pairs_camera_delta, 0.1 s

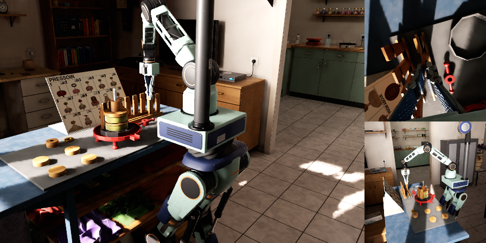R -179 -143 1695, -1 94 33, 77 22 -60, 7. Base. Camera 1363, 1 -94 -33

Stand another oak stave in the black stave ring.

position x=-2 y=-23 z=-14 rotation rx=+0.1 ry=-2.4 rz=-0.8 grip=-7 | base forward=+0 left=+0 turn_left=+0.0
